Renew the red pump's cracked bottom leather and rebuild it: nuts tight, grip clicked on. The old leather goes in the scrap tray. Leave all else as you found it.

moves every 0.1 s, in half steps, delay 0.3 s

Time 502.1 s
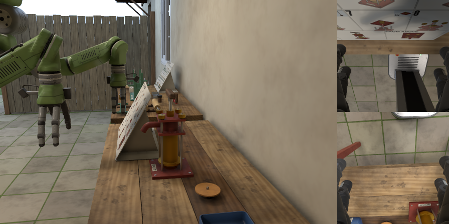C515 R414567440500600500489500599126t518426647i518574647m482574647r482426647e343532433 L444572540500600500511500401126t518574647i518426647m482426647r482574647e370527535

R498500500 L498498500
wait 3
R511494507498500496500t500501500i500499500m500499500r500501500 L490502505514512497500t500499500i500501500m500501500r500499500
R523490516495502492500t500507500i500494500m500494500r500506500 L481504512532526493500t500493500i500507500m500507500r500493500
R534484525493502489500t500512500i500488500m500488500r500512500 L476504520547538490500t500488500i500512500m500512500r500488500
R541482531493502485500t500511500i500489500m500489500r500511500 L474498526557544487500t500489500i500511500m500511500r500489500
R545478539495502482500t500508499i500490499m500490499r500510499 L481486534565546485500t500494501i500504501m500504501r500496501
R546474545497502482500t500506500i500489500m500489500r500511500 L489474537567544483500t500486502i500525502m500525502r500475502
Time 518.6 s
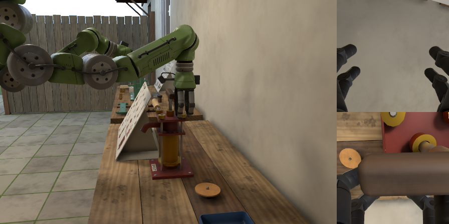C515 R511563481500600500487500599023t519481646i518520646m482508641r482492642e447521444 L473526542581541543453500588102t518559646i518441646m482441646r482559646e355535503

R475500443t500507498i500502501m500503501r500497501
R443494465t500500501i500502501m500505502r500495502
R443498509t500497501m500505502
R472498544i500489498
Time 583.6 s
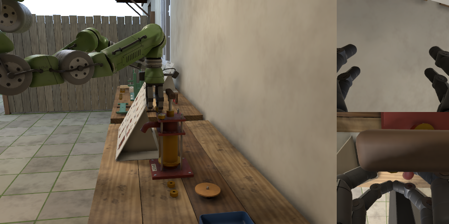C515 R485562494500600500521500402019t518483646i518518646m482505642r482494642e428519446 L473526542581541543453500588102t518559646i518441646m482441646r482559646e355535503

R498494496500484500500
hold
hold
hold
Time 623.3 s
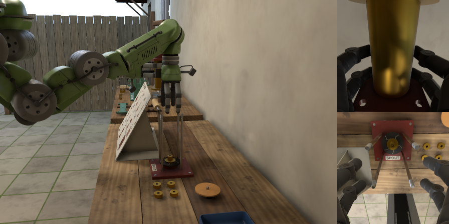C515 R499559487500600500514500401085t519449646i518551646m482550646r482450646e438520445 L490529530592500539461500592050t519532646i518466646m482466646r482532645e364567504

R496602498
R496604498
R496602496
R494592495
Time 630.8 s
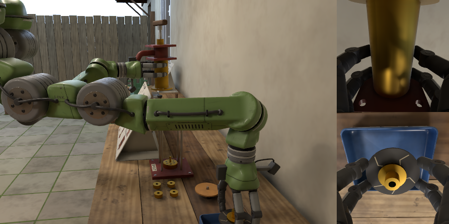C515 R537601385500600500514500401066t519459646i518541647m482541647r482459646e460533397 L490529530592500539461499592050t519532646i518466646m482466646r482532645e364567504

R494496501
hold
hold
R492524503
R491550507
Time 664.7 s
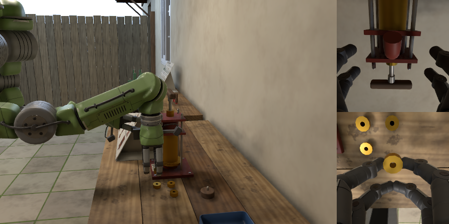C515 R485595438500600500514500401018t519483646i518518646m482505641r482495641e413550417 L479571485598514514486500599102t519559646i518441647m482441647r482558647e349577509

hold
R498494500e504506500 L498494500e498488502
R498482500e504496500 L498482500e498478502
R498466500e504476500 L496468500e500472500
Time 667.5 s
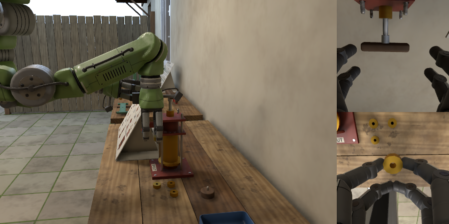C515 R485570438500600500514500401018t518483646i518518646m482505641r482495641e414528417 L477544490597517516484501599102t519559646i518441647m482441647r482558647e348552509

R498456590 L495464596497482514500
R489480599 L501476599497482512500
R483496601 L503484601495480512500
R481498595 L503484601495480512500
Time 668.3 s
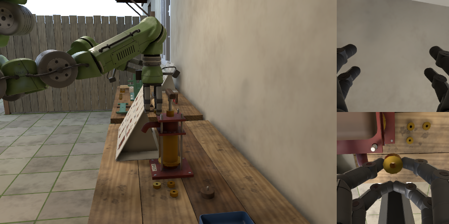C515 R484558471500600499514499401018t518483646i518518646m482505641r482495641e422519431 L476530529587535535462501592102t519559646i518441647m482441647r482558647e352544504

L500494522500494502500e518500504
L497496506e510506501
R496498498502500500500 Le506508501
hold
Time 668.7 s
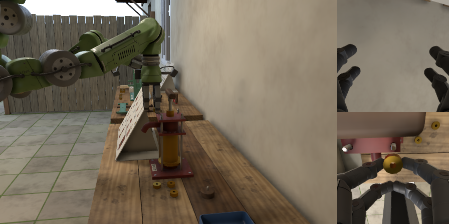C515 R483558476500600500514500401018t518483646i518518646m482505641r482495641e422518434 L477528543581541542454500589102t519559646i518441647m482441647r482558647e360541504

hold
R504500498
R508502499
R510502499
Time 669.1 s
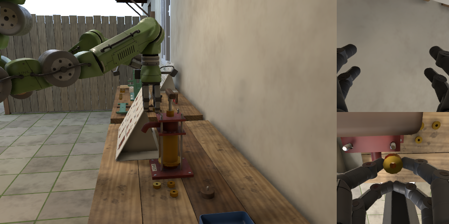C515 R483558476500600501514501401018t518483646i518518646m482505641r482495641e422519434 L476528543581541542453500588102t519559646i518441647m482441647r482558647e360542504

R508502499e510492503
R508500501e508488503
R508500501e506488503 Le504504500
R506502501
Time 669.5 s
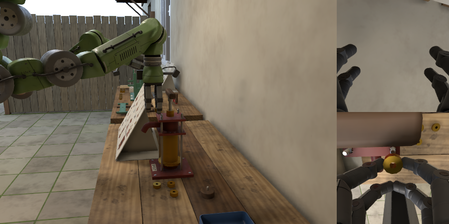C515 R485558476499600500514500401018t518483646i518518646m482505641r482495641e424518435 L477528543581541542453500588102t519559646i518441647m482441647r482558647e360541504

R506502499
R504502500
R500504500
R498504498
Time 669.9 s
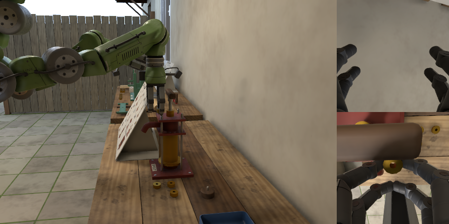C515 R487559477500600500514500401018t518483646i518518646m482505641r482495641e425517435 L476528543581541543453500588102t519559646i518441647m482441647r482558647e360542504

R496504498
R496504498
R498504500
R498506498
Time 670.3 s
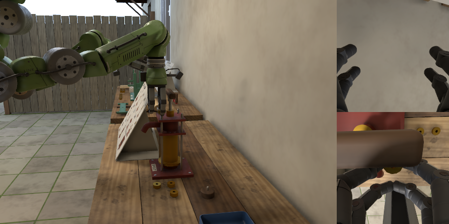C515 R487560477500600500514501401018t518483646i518518646m482505641r482495641e425517435 L476528543581541543453500588102t519559646i518441647m482441647r482558647e360542504

R498508498
R498510498
R498510500
hold
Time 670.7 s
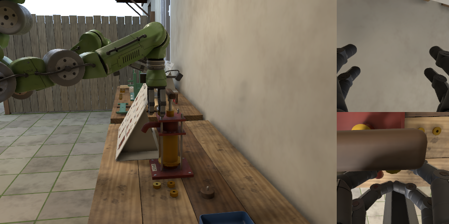C515 R487561477500600500514501401018t518483646i518518646m482505641r482495641e425518435 L476528543581541543453500588102t519559646i518441647m482441647r482558647e360542504

hold
hold
R498498500500506500500t500517493i500475489m500486494r500513494
R498498500500514500500t500506498i500491497m500495498r500505498
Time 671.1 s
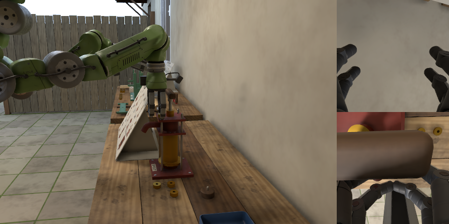C515 R487563477500600500513500401018t518483646i518518646m482505641r482495641e425520435 L476528543581541543453500588102t519559646i518441647m482441647r482558647e360542504

R498498500500516500500t500499500i500501500m500501500r500499500
R498500500500510500500t500499500i500501500
R498500498500500500500t500499500i500501500m500501500r500499500
R495498493500492500500t500499500i500501500m500502500r500499500
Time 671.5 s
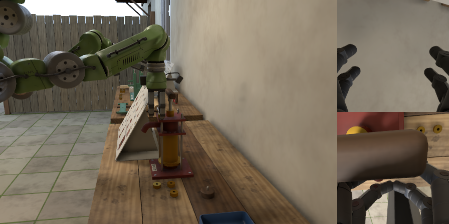C515 R487563477500600500507500400020t518482646i518518646m482506642r482494642e425520435 L476528543581541543453500588102t519559646i518441647m482441647r482558647e360542504

R482498480500486500500i500501500
R477496468500486500500t500499499
R509496471i500499500
R543496486t500503499
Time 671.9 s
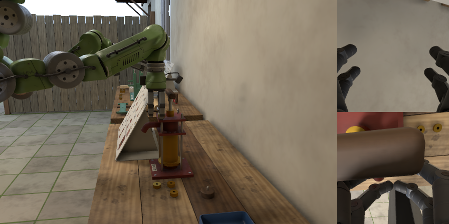C515 R487563477500600500509500400025t518480647i518520646m482508642r482492642e425520435 L476528543581541543453500588102t519559646i518441647m482441647r482558647e360542504

R540498522t501506498 L500500498
R511500551t502513497
R468500545500500498500t501510497
R440498515t500502500m500505501r500494501
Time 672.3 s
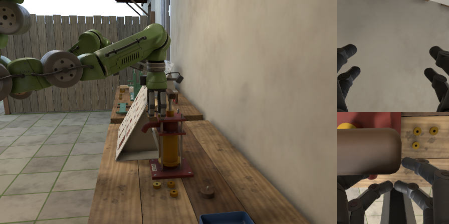C515 R489562474499600500514501401034t517470648i518520646m482509642r482492642e425519433 L475528543581541543453500588102t519559646i518441647m482441647r482558647e360542504

R450500475t500499501
R485496446t500498501i500487497
R532496453t500498501m500503501r500497501
R560502481i500499499m500504502r500495502
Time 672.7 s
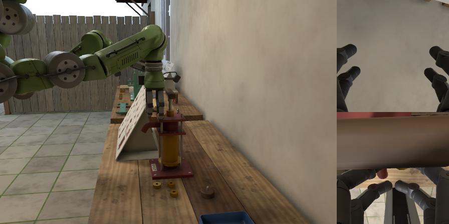C515 R483563478500600500514500401027t518482645i518525648m482512643r482488643e421520435 L477528542581541542453500589102t519559646i518441647m482441647r482558647e360542504

R548502525i500501500m500504502
R515504550t502509498i500502501r500497502
R468502543t501507498
R438498514t500501500m500502501r500498501
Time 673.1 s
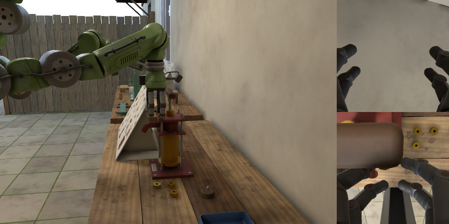C515 R488562474500600501515501401032t517471648i518519646m482516644r482484644e425519433 L475528543581541543453500588102t519559646i518441647m482441647r482558647e360542504

R446498475i500493499
R483496446i500487497r500499500
R532496453i500493498
R560502481i500499500m500501501r500499501
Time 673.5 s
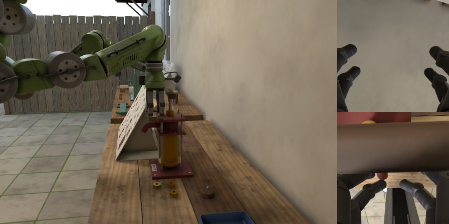C515 R483563478500600500514500401030t518480646i518526648m482519646r482481646e422520435 L477528542581541542453500588102t519559646i518441647m482441647r482558647e360542504

R548502525
R513504549t502510498m500501500r500499500
R466502545t501507498i500501500
R436496514t500501500
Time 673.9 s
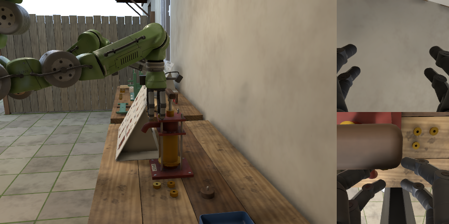C515 R489562474500600501515501401033t517471648i518520646m482520646r482480646e425519433 L475528543581541543453500588102t519559646i518441647m482441647r482558647e360542504

R446496473t500499500i500493498
R483496446i500487497
R532498453i500494499
R560502483i500499500m500501500
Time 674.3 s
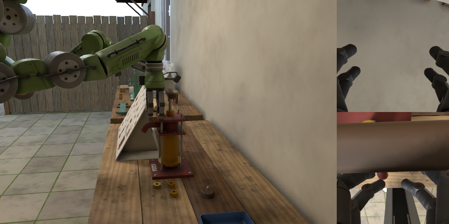C515 R484563479500600500514500401033t518480646i518529648m482520646r482480646e424520436 L478529542581541542453500589102t519559646i518441647m482441647r482558647e361542504

R548502525
R513504549t502510498
R466502543
R436496514t500501500
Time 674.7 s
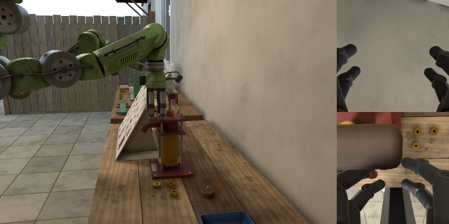C515 R489562475500600500515500401030t518474647i518520646m482521646r482480646e427519435 L475528543581541543453500588102t519559646i518441647m482441647r482558647e360542504

R446496475
R483496448i500488498
R532498453
R560502481i500498500
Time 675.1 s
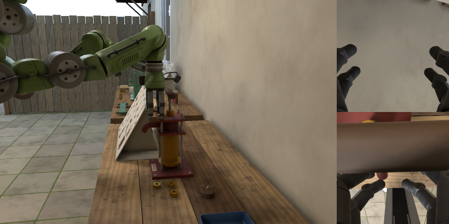C515 R484563479500600500514500401033t519480646i518529648m482521646r482480646e424520436 L478529542581541542453500589102t519559646i518441647m482441647r482558647e361542504

R548502525i500501500
R513504549t502510498
R466502543
R436496520t500501499
